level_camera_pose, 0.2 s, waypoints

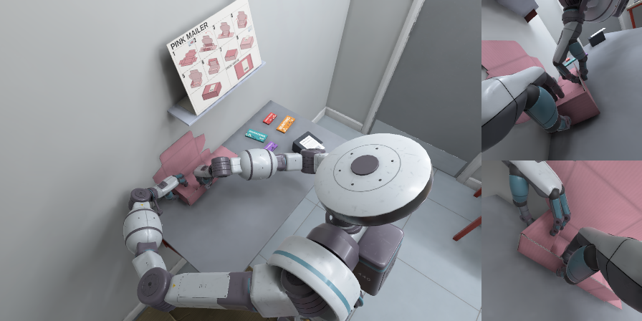R -248 1314 809, 0 100 -2, -79 2 62, 0, tips 21 48 152, 28 65 154, 6 65 153. L -372 1303 775, 21 93 30, -53 37 -76, 52, tips 22 -24 153, 29 -95 155, 6 -97 154. Base. Camera 2212, -4 81 59, 100 5 0
R438829452500600498421502562000t500500500i500500500m500500500 L407826444521593530447537424052t500500500i500500500m500500500 B500500500

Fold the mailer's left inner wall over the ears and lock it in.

R438828452500600497422502562000t502529486i501485494m501496498 L406828443511598515444519419046t500496500i500504500m500504500
